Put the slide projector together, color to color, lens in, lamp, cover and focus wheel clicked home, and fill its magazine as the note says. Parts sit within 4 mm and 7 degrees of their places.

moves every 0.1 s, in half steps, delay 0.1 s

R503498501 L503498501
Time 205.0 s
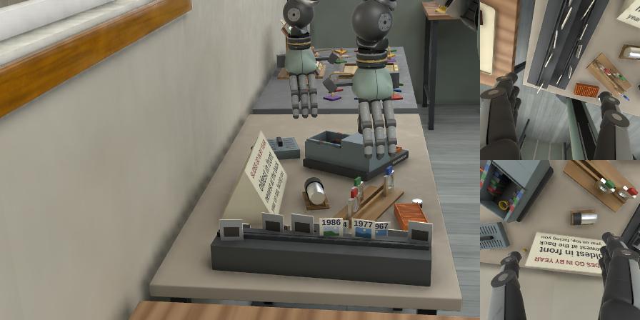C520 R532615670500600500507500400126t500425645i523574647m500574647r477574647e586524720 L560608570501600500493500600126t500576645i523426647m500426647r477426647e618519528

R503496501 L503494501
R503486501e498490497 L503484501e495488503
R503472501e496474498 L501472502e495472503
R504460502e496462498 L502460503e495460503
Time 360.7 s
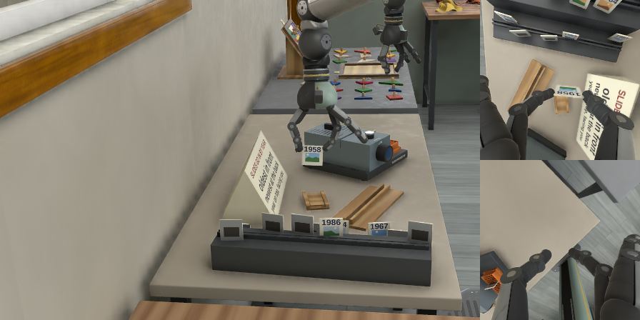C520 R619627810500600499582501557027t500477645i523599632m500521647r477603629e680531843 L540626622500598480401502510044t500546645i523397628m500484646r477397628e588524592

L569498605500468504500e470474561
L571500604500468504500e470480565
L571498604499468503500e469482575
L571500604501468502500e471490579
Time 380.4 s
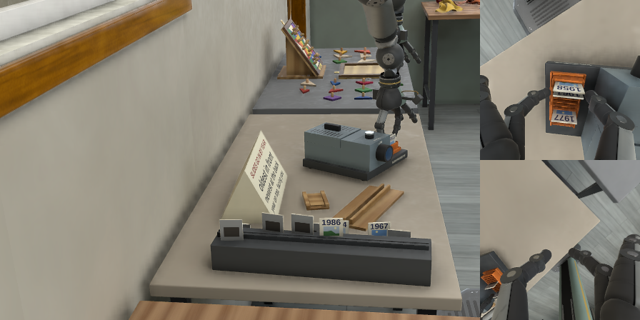C520 R619627810499600499582501557027t500477645i523599632m500521647r477603629e680530843 L599655717504600505434506425056t500551645i523397628m500477647r477397628e576542656

L502484499
L501466497
L499450494500498500500e494464490
L494436485500494500500e493454479
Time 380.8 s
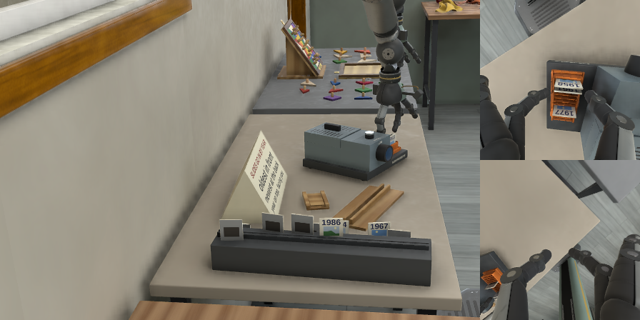C520 R619627810499600499582501557027t500477645i523599632m500521647r477603629e680530843 L599649717504600505434506425056t500551645i523397628m500477647r477397628e575540655

L488432470500488500500e492452461
Re496500498 L475440452500480500500e493456439
L463452431500472500500e495466418
L454472411500462500500e500478403
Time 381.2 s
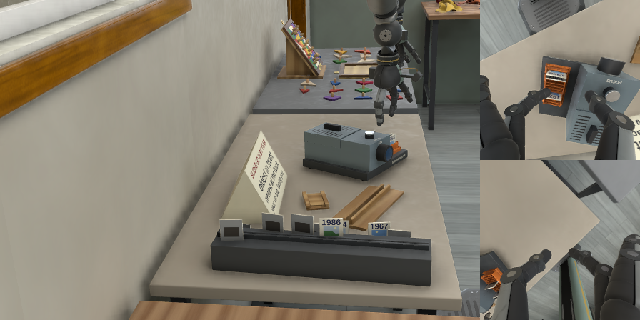C520 R619627810500600499582501557027t500477645i523599632m500521647r477603629e680531843 L595636709503600505443506418056t500551645i523397628m500477647r477397628e574529646

L445488396500454500500e507488388
L441496393500452500500e515492385
L441498389499450498500e524494385
L441500389499450498500e532496390
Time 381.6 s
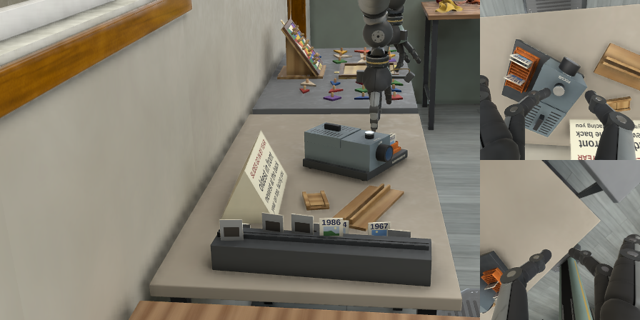C520 R619627810499600499582501557027t500477645i523599632m500521647r477603629e680530843 L583633687501600507475507403056t500551645i523397628m500477647r477397628e575526622

L441500389500452500500e539500395
L439498390500452500500e543502406
L439500390498452501500e544502420
L438500388498452501500e545500426
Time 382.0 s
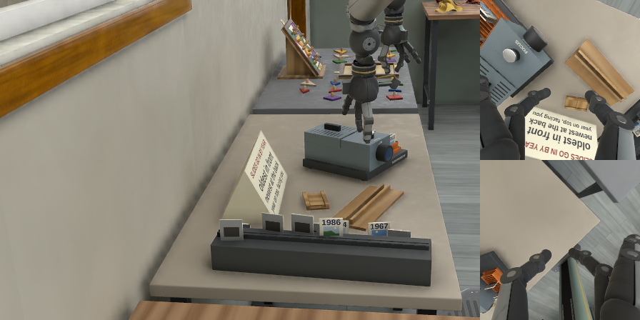C520 R619627810500600499582501557027t500477645i523599632m500521647r477603629e680531843 L569633663499600507513507401056t500551645i523397628m500477647r477397628e584525598

L438498388500452500500e543500438
L439498390500452500500e542500444
L442500390498452501500e535508457
L439500390498452501500e530504464
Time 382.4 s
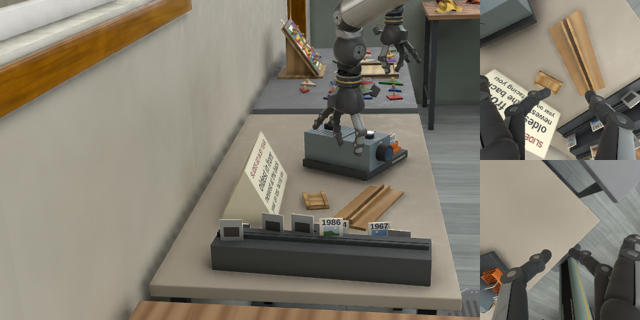C520 R619627810499600499582501557027t500477645i523599632m500521647r477603629e680531843 L556633639497600507548507413056t500551645i523397628m500477647r477397628e594526583

L439500390500450500500e523502475
L440498391500450500500
L440498391498450501500
L441500393498452501500
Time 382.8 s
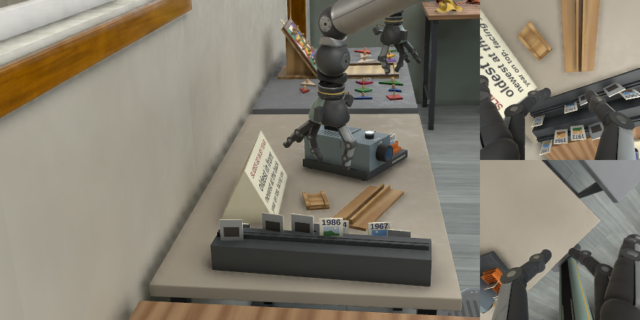C520 R619627810499600499582501557027t500477645i523599632m500521647r477603629e680530843 L542633615495600505577507437056t500551645i523397628m500477647r477397628e600527577

L444506398498454501500
L451520410498460501500
L460534426499468503500e475520526
Re498504501 L470548448499478503500e475526528
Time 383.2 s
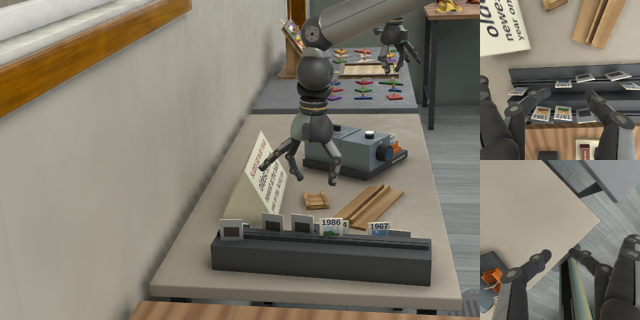C520 R619627810499600499582501557027t500477645i523599632m500521647r477603629e680530843 L530637594494600503594506465056t500551645i523397628m500477647r477397628e599530578

L480556465500484500500
L493554483500492500500
L498542497
L503530498
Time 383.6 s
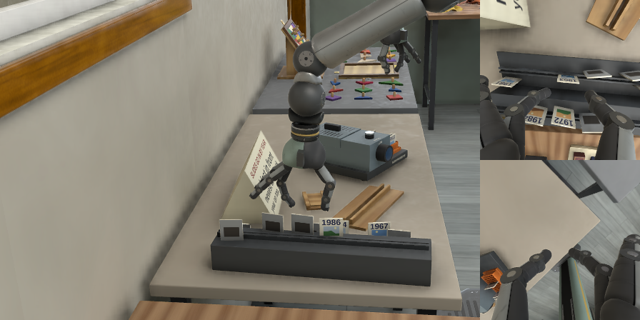C520 R619627810499600499582501557027t500477645i523599632m500521647r477603629e680531843 L525648587494600503597506475056t500551645i523397628m500477647r477397628e594537583

L503514501
hold
L503500501
hold
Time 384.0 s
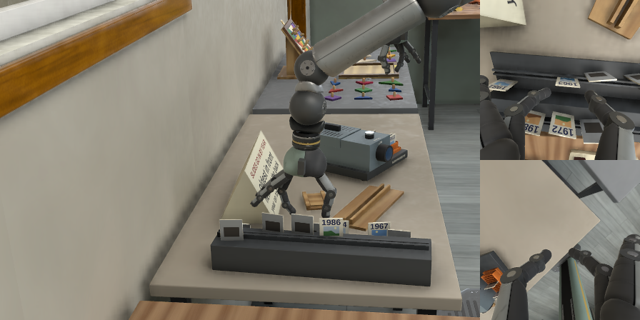C520 R619627810499600499582501557027t500477645i523599632m500521647r477603629e680531843 L525652587494600502597507475056t500551645i523397628m500477647r477397628e594539584

hold
hold
hold
L503498501
L504498502
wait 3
L503506501
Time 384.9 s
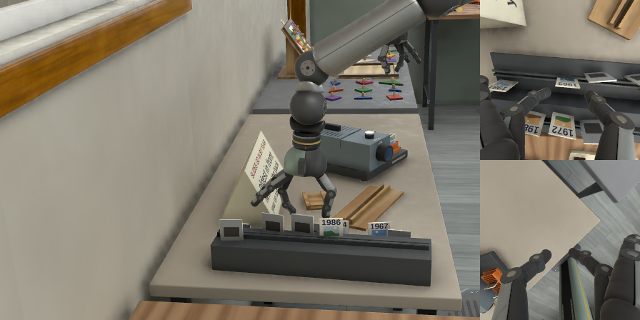C520 R619627810499600499582501557027t500477645i523599632m500521647r477603629e680531843 L526652588494600502597507475056t500551645i523397628m500477647r477397628e594539584

L503514501
L501524502
L501530502
L503526501
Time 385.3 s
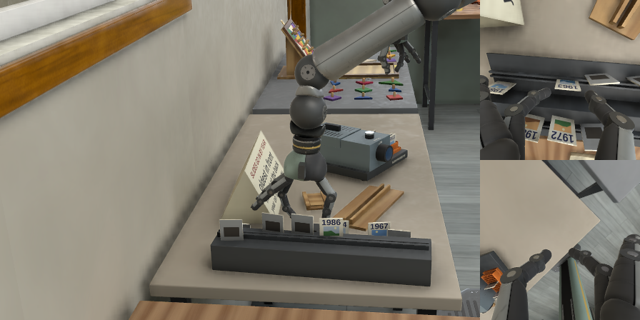C520 R619627810499600499582501557027t500477645i523599632m500521647r477603629e680531843 L525655588494600502597507475056t500551645i523397628m500477647r477397628e593541586

L503514501
hold
hold
L502498499
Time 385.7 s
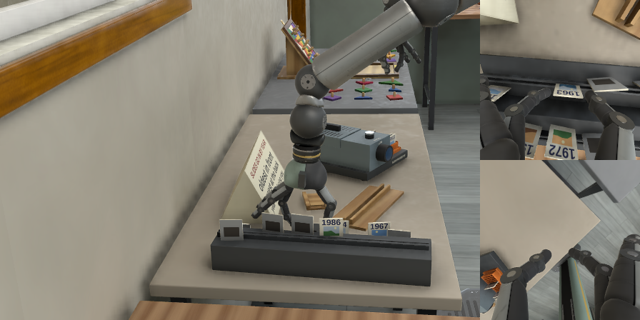C520 R619627810499600499582501557027t500477645i523599632m500521647r477603629e680531843 L526659588494600502597507475056t500551645i523397628m500477647r477397628e592544587

hold
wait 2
Lt500495499m500506499
Lm500508498
Lt500496500
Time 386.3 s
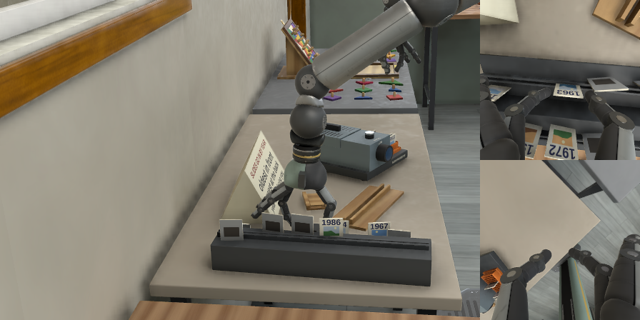C520 R619627810499600499582501557027t500477645i523599632m500521647r477603629e680531843 L525659588494600502597507475054t500550645i523397628m500479647r477397628e592544587

Lm500507498
Lm500506499
Lt500497500m500506499
Lt500495500
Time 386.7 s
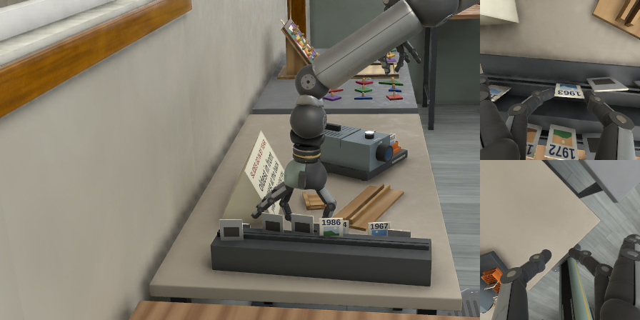C520 R619627810499600499582501557027t500477645i523599632m500521647r477603629e680531843 L525659588494600502597507475045t500548645i523397628m500485645r477397628e592544587

Lt500494500
Lt500492500
Lt500492500
hold
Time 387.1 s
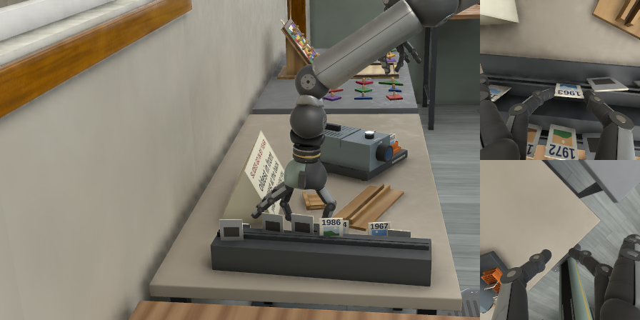C520 R619627810499600499582501557027t500477645i523599632m500521647r477603629e680531843 L525659588494600502597507475044t500546645i523397628m500485646r477397628e592544587

hold
L503492501
L503484501
L502466499
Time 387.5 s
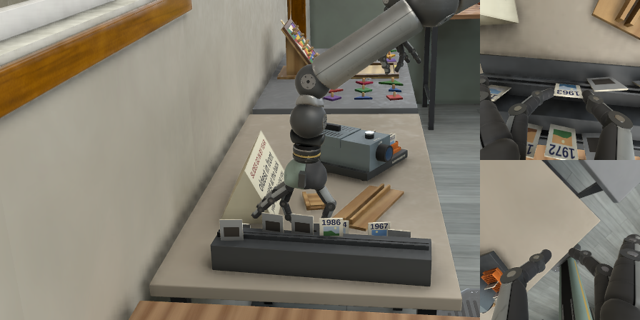C520 R619627810499600499582501557027t500477645i523599632m500521647r477603629e680531843 L526659588494600502597507475044t500545645i523397628m500483646r477397628e592544587

L502448499
L506428506e510454481
L511418512500504500500
L520418530499512498500
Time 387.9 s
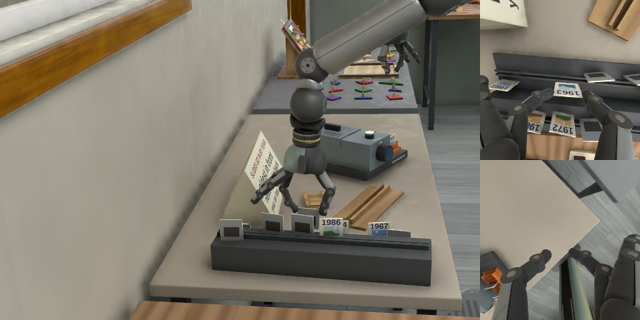C520 R619627810500600499582501557027t500477645i523599632m500521647r477603629e680531843 L526648588493600502596507475044t500545645i523397628m500483646r477397628e595537583

L528428549499520498500
L539448568498530497500
L549464585496538498500
L555478600496544498500e496478505
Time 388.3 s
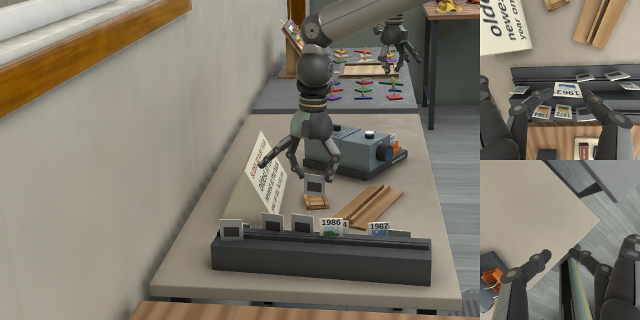C520 R619626810499600499582501557027t500477645i523599632m500521647r477603629e681532843 L532633598494600502592506460044t500545645i523397628m500483646r477397628e599528578

L559488607497546495500e484482516
L562492612497548495500e477484525
Re498502501 L562492612498550497500
L561490610498550497500
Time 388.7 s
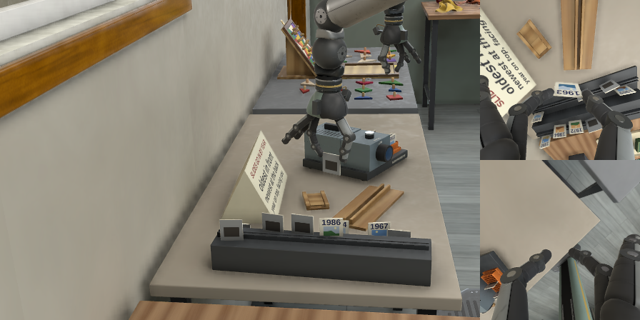C520 R619627810500600499582501557027t500477645i523599632m500521647r477603629e680531843 L545630622497600501572502431044t500545645i523397628m500483646r477397628e597524580

L561492610497548495500
L562494609497548495500
L562492609498548497500
L561492610497546499500e454490577
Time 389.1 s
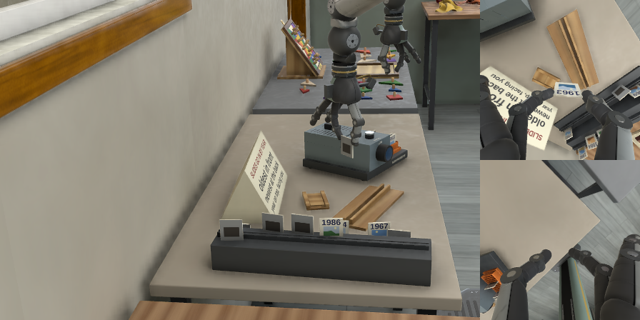C520 R619627810499600499582501557027t500477645i523599632m500521647r477603629e680531843 L558628646500600498541498409044t500545645i523397628m500483646r477397628e589522590

L562492608497546499500e456488588
L562490609497548499500e458490600
L562490609496548500500e462494614
L562492609496548500500e468494617
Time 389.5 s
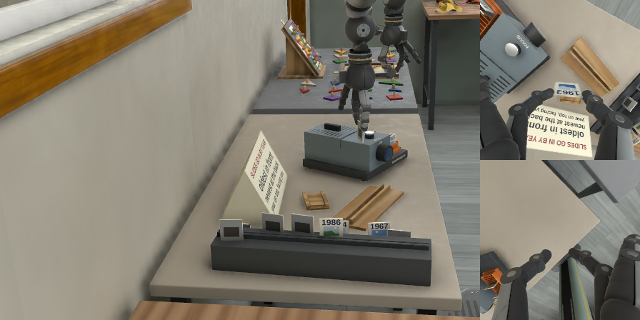C520 R619627810500600499582501557027t500477645i523599632m500521647r477603629e680531843 L571627670499600495506495400044t500545645i523397628m500483646r477397628e579520610

L562492608497548499500e479496625
L562492608497548499500e488496624
L562492608498548501500e499498627
L559500602497546502500
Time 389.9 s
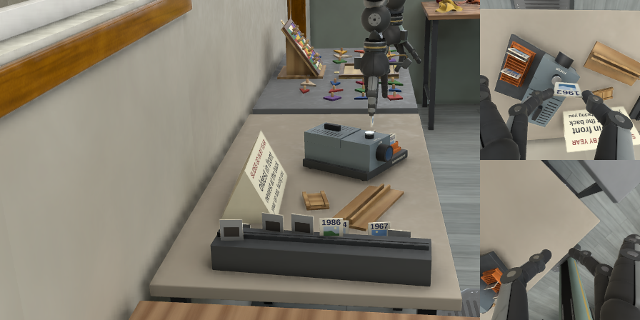C520 R619627810500600499582501557027t500477645i523599632m500521647r477603629e680531843 L584625694497600492469492405044t500545645i523397628m500483646r477397628e574519637

L553508592496542500500
L545528575497534499500
L535546558500526500500
L523558535501518502500
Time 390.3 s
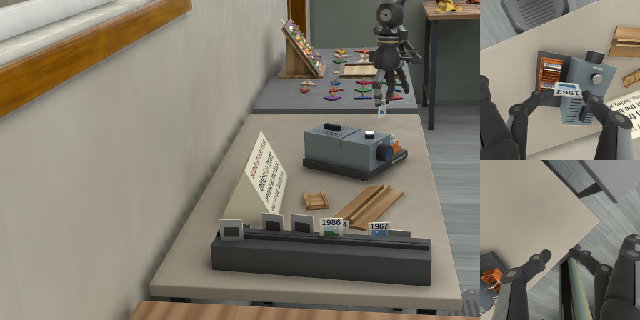C520 R619627810499600499582501557027t500477645i523599632m500521647r477603629e680531843 L595628715494599490441488420044t500545645i523397628m500483646r477397628e577521663

L513564518500510500500
L507560508e508538526
L503548501
L502528499
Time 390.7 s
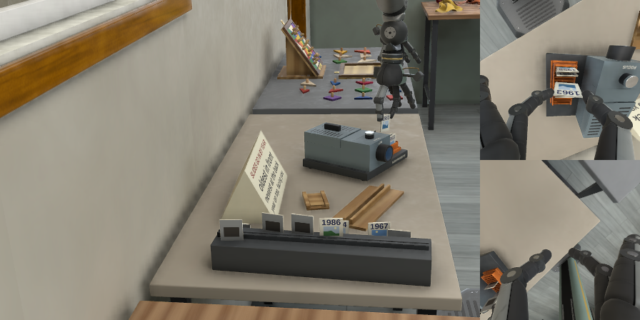C520 R619627810499600499582501557027t500477645i523599632m500521647r477603629e680531843 L598642721493599490434488426044t500545645i523397628m500483646r477397628e580530672

L502514496
hold
hold
hold
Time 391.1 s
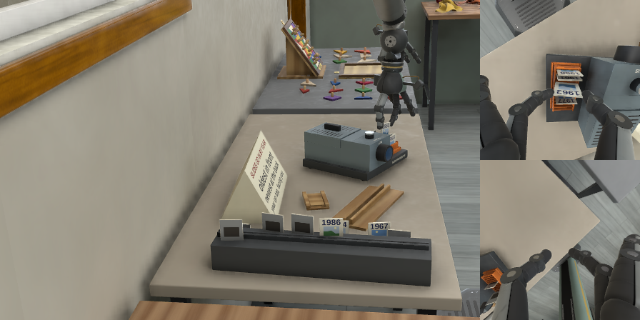C520 R619627810499600499582501557027t500477645i523599632m500521647r477603629e680531843 L598646721493599491434488426044t500545645i523397628m500483646r477397628e580533672

hold
hold
L500498496
hold
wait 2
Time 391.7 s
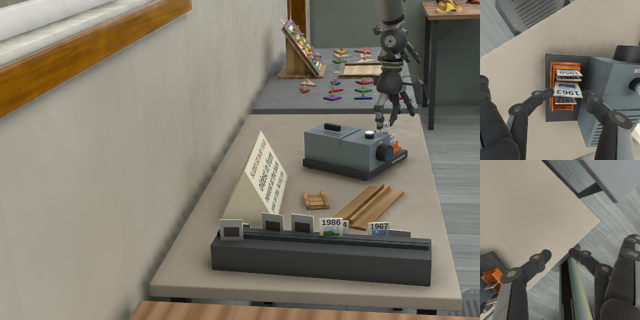C520 R619627810499600499582501557027t500477645i523599632m500521647r477603629e680531843 L598646721493599491434488425044t500545645i523397628m500483646r477397628e580533672

L504502495497502502500
L505504493495502503500
L503508494
L502512496
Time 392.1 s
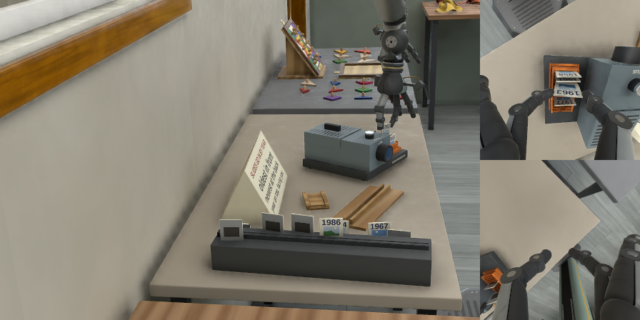C520 R619627810499600499582501557027t500477645i523599632m500521647r477603629e680531843 L598647720492599488434486426044t500545645i523397628m500483646r477397628e580534674

L503510498
L503508498502500499500
L500506496508500493500
L496508493514500488500
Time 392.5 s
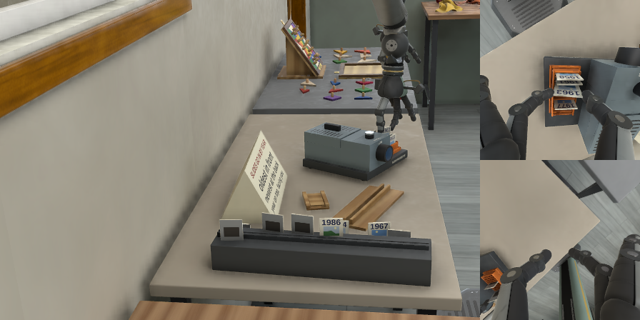C520 R619627810499600499582501557027t500477645i523599632m500521647r477603629e680531843 L598649720493599489434487426044t500545645i523397628m500483646r477397628e581535674

L494514490515500487500
L493518488515500489500
L498518492509500492500
L500514496504500495500
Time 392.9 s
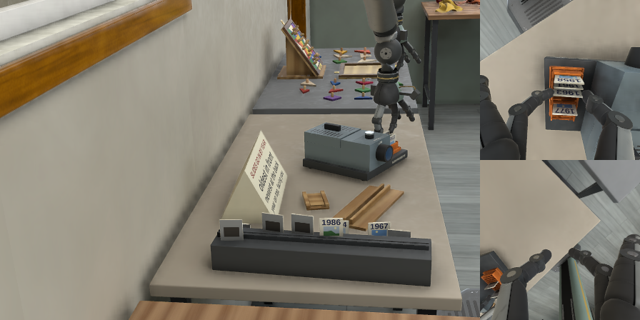C520 R619627810499600499582501557027t500477645i523599632m500521647r477603629e680531843 L597653718502600500433501426044t500544645i523397628m500483646r477397628e577538663

L501506497503500498500
hold
hold
hold
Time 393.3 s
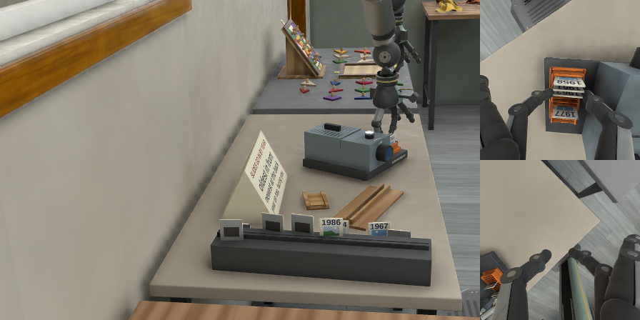C520 R619627810499600499582501557027t500477645i523599632m500521647r477603629e680531843 L597654718503600502433503426044t500544645i523397628m500483646r477397628e576540660

Lt500511500m500495500
Lt500514498m500496499
Lt500514498m500496499
Lt500505499m500496500
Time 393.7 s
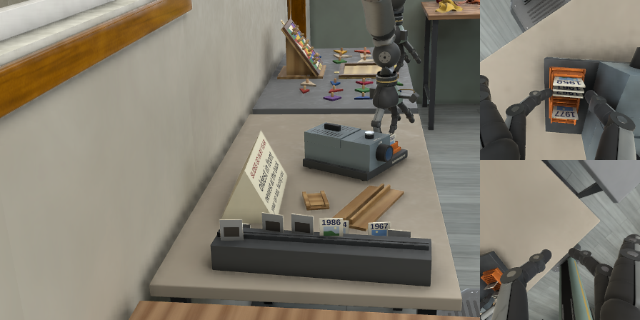C520 R619627810499600499582501557027t500477645i523599632m500521647r477603629e680531843 L597654718503600502433503426056t500553645i523397628m500480646r477397628e576540660

Lt500498501
Lt500495501m500499501
Lt500495501
hold
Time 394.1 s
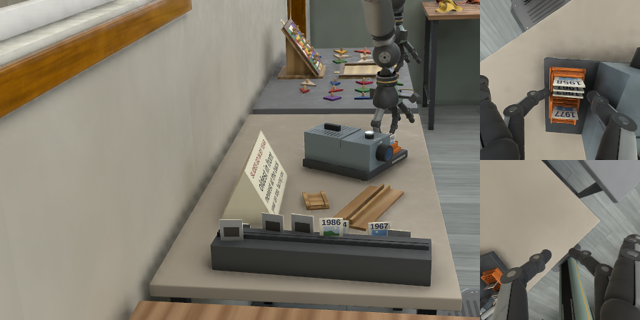C520 R619627810499600499582501557027t500477645i523599632m500521647r477603629e680531843 L597654718503600502433503426059t500554645i523397628m500477646r477397628e576540660

hold
hold
L502494499
L502486499
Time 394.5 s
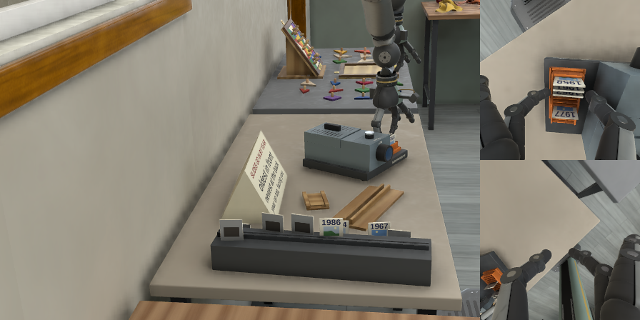C520 R619627810499600499582501557027t500477645i523599632m500521647r477603629e680531843 L597654718503600502433503426057t500551645i523397628m500477647r477397628e576540660

L502468496
L501452495
L497442483500502500500e494452485
L496436468500506500500
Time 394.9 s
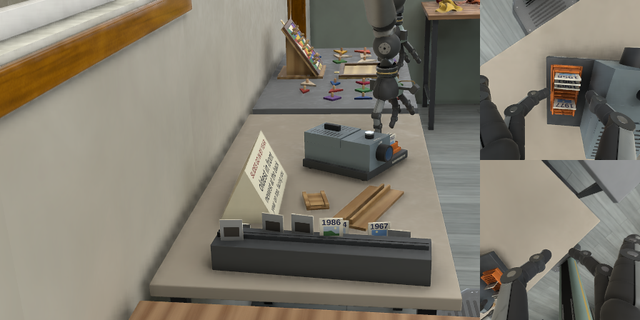C520 R619627810499600499582501557027t500477645i523599632m500521647r477603629e680531843 L597646718503600502433504426056t500551645i523397628m500477647r477397628e576536659

L493442447500510500500
L486454427500512500500
L483472406499516498500
L479488387499518498500
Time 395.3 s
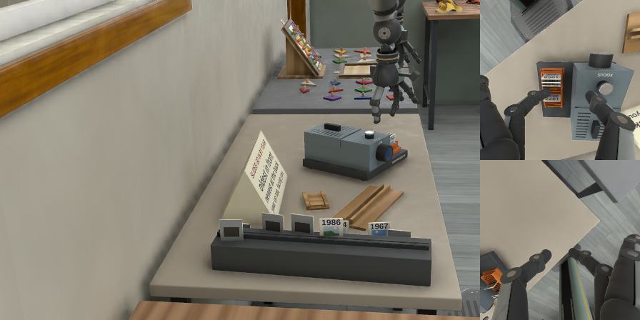C520 R619627810499600499582501557027t500477645i523599632m500521647r477603629e680531843 L595635705503600502427504431056t500551645i523397628m500477647r477397628e574525647

L477500379500520500500e507478388
L476504378500522500500e516482387
L477504375500522500500e527502374
L478504377500522500500e540528364
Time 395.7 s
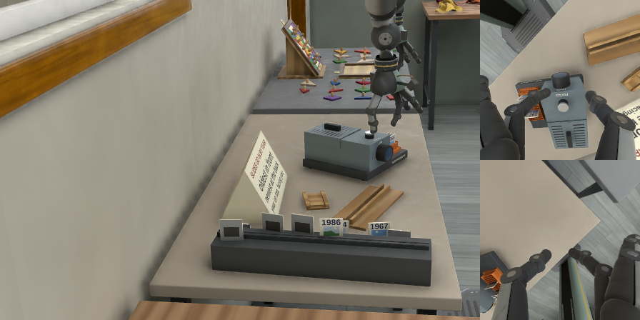C520 R619627810499600499582501557027t500477645i523599632m500521647r477603629e680531843 L590635679505600502417505444056t500551645i523397628m500477647r477397628e576520622

L477506375499522498500e552532369
L477506375499522498500e564528374
L476504373500522500500e574520384
L476504373500522500500e582522393
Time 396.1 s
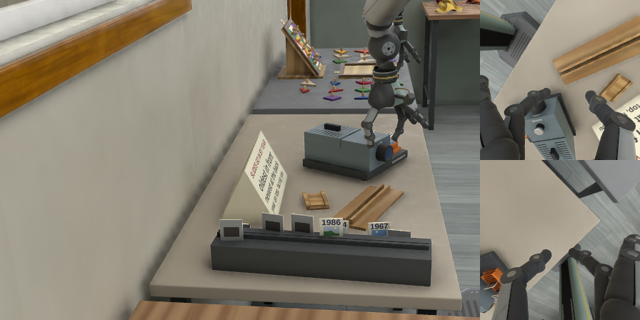C520 R619626810499600499582501557027t500477645i523599632m500521647r477603629e680531843 L585636652506600502409506459056t500551645i523397628m500477647r477397628e587526592

L477504375500522500500e580520415
L477504375500522500500
L476506378500522500500
L476506378498522501500
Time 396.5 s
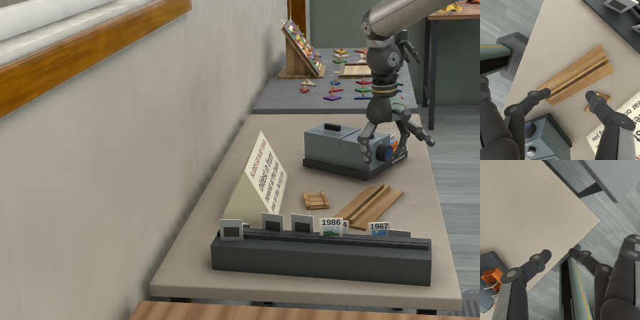C520 R619627810499600499582501557027t500477645i523599632m500521647r477603629e680531843 L579637625507600502404507474056t500551645i523397628m500477647r477397628e606529571

L477504379498522501500
L478506381500522500500
L479516390500520500500
L481528407500518500500
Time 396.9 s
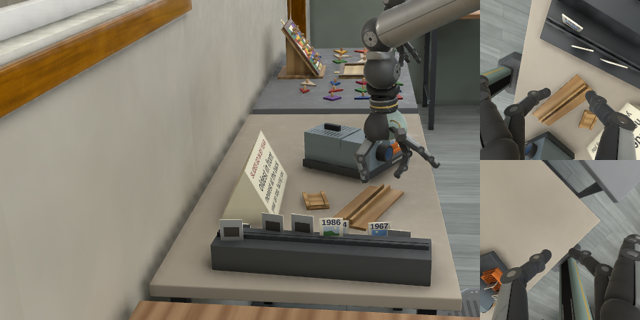C520 R619627810499600499582501557027t500477645i523599632m500521647r477603629e680531843 L574639599507600502401507490056t500551645i523397628m500477647r477397628e620531562

L485536426498514501500
L490540446498510501500e498518504
L495538471
L501534486
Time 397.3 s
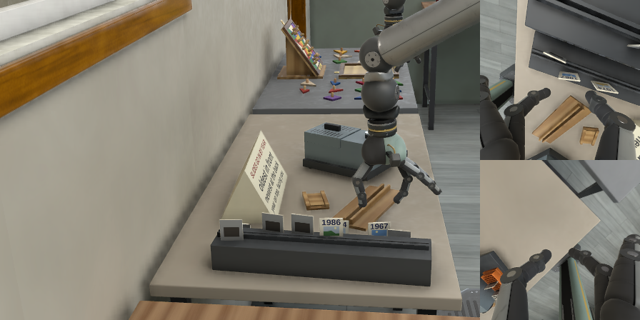C520 R619627810500600499582501557027t500477645i523599632m500521647r477603629e680531843 L571648584508600501400508500056t500551645i523397628m500477647r477397628e622534561

L500522496
L502512499500502500500
hold
hold
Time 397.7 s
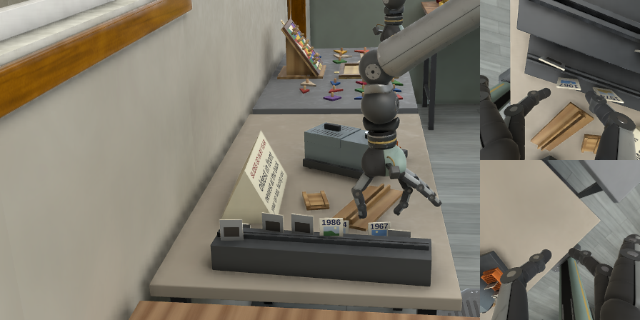C520 R619627810499600499582501557027t500477645i523599632m500521647r477603629e680531843 L570652583508600501400508501056t500551645i523397628m500477647r477397628e620536562

hold
hold
L501498502
L502498503
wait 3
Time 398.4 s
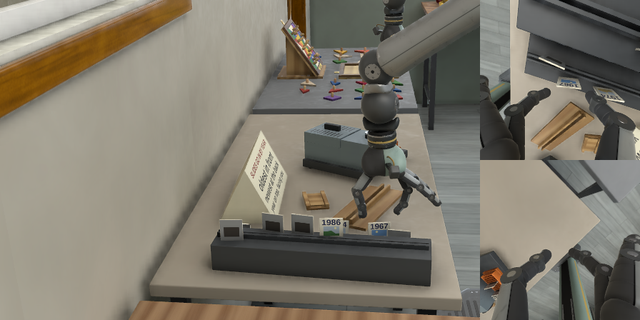C520 R619627810499600499582501557027t500477645i523599632m500521647r477603629e680531843 L570652583508600501400508501056t500551645i523397628m500477647r477397628e620536562

L502506499
L500516500501502502500
L501526502501504502500
L501530502500504500500
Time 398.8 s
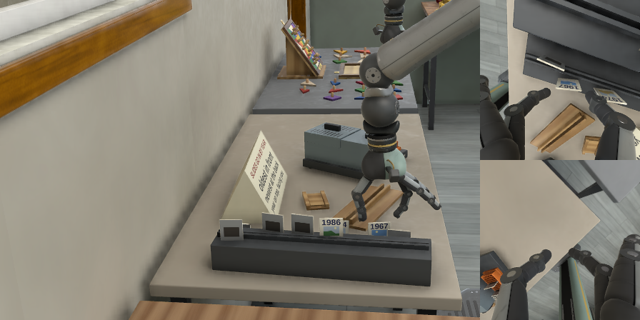C520 R619627810499600499582501557027t500477645i523599632m500521647r477603629e680531843 L570655583507600501400507502056t500551645i523397628m500477647r477397628e619536563

L501524502
L502514499
hold
L503500501
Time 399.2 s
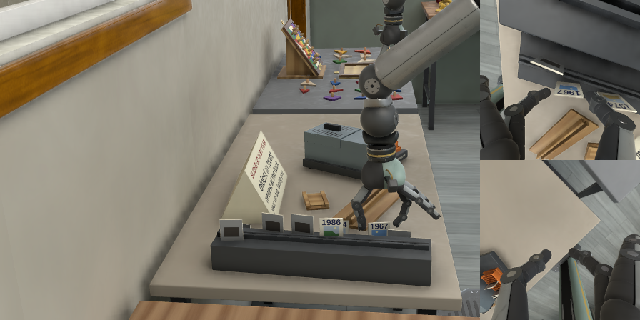C520 R619627810500600499582501557027t500477645i523599632m500521647r477603629e680531843 L570660583508600501400508503056t500551645i523397628m500477647r477397628e617538564

hold
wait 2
Lt500495500m500506500
Lm500507499
Lm500508498
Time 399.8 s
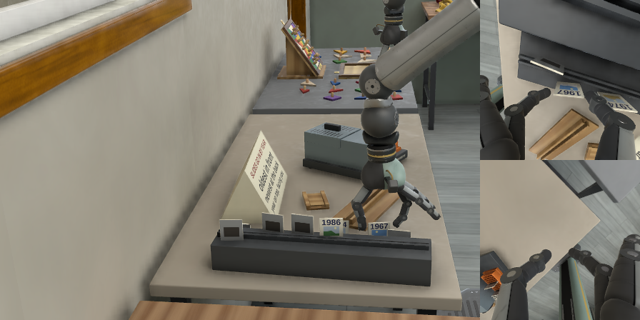C520 R619627810499600499582501557027t500477645i523599632m500521647r477603629e680531843 L570660584507600501400507503054t500550645i523397628m500478647r477397628e617538564

Lm500508498
Lt500498500m500507498
Lt500496500m500507498
Lt500495499m500508497
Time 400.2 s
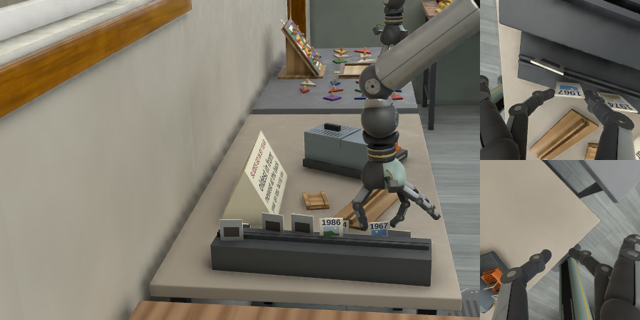C520 R619627810499600499582501557027t500477645i523599632m500521647r477603629e680531843 L570660584507600501400507503045t500548645i523397628m500485645r477397628e617538564

Lt500493499
Lt500492499
Lt500491500
Lt500491500
